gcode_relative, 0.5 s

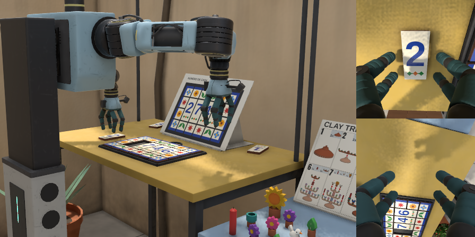R 383 -306 170, 0 0 -100, -98 -19 0, 61, tips 19 -39 131, 19 38 131, -19 38 131, -19 -39 131. L 386 310 47, 0 0 -100, 1 -100 0, 61, tips 19 38 131, 19 -38 131, -19 -38 131, -19 38 131. Base. Camera -664 -1268 442, 66 73 -19, 74 -67 1

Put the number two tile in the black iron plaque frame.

T1 G91 G1 X0.0 Y0.0 Z0.0 A0.0 B0.0 C0.0 S61.4
T2 G91 G1 X0.0 Y0.6 Z-32.5 A0.0 B0.0 C0.0 S42.1
T2 M100 (thumb) 0.0 -12.6 0.0
T2 M100 (index) 0.0 12.8 0.0
T2 M100 (middle) 0.0 12.8 0.0
T2 M100 (ring) 0.0 -12.0 0.0
